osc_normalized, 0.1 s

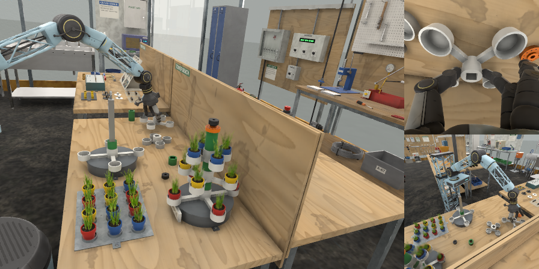R 993 -63 841, 33 -9 -94, 26 96 0, 42, tips 0 -34 175, 30 108 170, 0 32 178, -30 108 170. Camera -15 -1368 1408, 69 62 -37, 69 -72 10

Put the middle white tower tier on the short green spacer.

[-0.089, -0.050, 0.130, -0.001, -0.003, -0.034, 0.64, 0.000, 0.000, 0.000, 0.000, -0.010, 0.004, 0.000, 0.000, 0.000, 0.000, -0.010, 0.004]
